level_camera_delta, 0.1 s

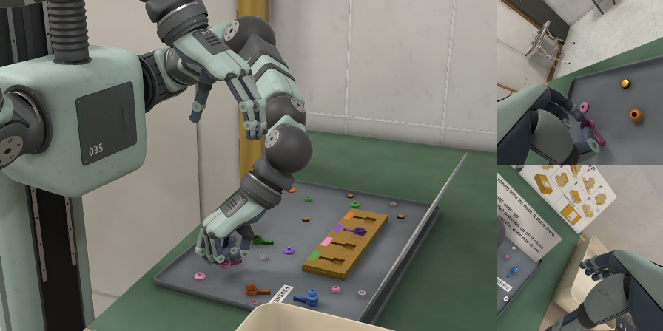R -30 271 845, 0 100 0, 84 0 -55, 81, tips 13 -10 103, 18 89 104, 3 90 105, -11 90 102. L -42 527 939, -1 100 1, 93 0 36, 5, tips 15 -26 91, 15 -50 92, 6 -37 56, -8 -35 50. Base. Camera 549, 0 36 93, 100 1 0

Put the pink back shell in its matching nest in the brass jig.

R500500500 L515498505502482501495t500496499i501504498m500500500r500500500 B500500500
